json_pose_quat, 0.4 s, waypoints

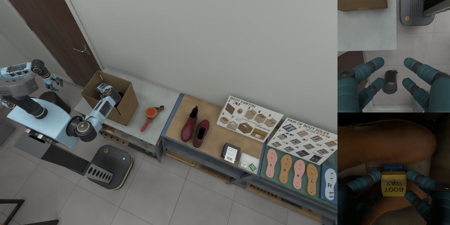R 454 12 126, 0 -1 -100, 3 100 -1, 35, tips 18 -25 131, 19 26 131, -19 26 131, -19 -26 131. L 316 282 392, 0 0 -100, -100 5 0, 29, tips 18 23 131, 19 -22 131, -19 -23 131, -19 22 131. Base. Camera -69 -784 1482, 41 18 -89, 39 -92 0
{"right": {"position": [0.454, 0.012, 0.126], "rotation": [0.002, -0.013, -1.000, 0.005], "gripper": 0.035, "thumb": [0.018, -0.025, 0.131], "index": [0.019, 0.026, 0.131], "middle": [-0.019, 0.026, 0.131], "ring": [-0.019, -0.026, 0.131]}, "left": {"position": [0.316, 0.282, 0.392], "rotation": [0.000, 0.688, -0.726, 0.000], "gripper": 0.029, "thumb": [0.018, 0.023, 0.131], "index": [0.019, -0.022, 0.131], "middle": [-0.019, -0.023, 0.131], "ring": [-0.019, 0.022, 0.131]}, "base": [0.000, 0.000, 0.000]}

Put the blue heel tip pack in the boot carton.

{"right": {"position": [0.455, 0.010, 0.098], "rotation": [0.000, -0.010, -1.000, -0.001], "gripper": 0.021, "thumb": [0.018, -0.022, 0.130], "index": [0.019, 0.020, 0.130], "middle": [-0.019, 0.020, 0.130], "ring": [-0.019, -0.020, 0.130]}, "left": {"position": [0.317, 0.281, 0.392], "rotation": [0.000, 0.686, -0.727, 0.000], "thumb": [0.018, 0.022, 0.131], "ring": [-0.019, 0.023, 0.131]}, "base": [0.000, 0.001, 0.000]}
